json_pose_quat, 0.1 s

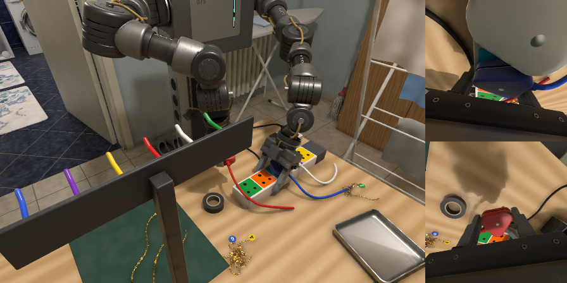R 541 -233 110, -6 15 -99, -73 66 15, 57. L 633 -128 27, 5 -50 -87, 99 11 0, 68. Camera 1050 -551 618, -69 39 -61, 51 86 -2
{"right": {"position": [0.541, -0.233, 0.110], "rotation": [0.003, -0.402, 0.912, 0.083], "gripper": 0.057}, "left": {"position": [0.633, -0.128, 0.027], "rotation": [0.192, 0.645, 0.719, -0.173], "gripper": 0.068}}

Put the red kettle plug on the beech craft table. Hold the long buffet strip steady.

{"right": {"position": [0.530, -0.234, 0.071], "rotation": [-0.006, -0.340, 0.934, 0.112], "gripper": 0.048}, "left": {"position": [0.633, -0.128, 0.028], "rotation": [0.192, 0.644, 0.720, -0.174], "gripper": 0.059}}
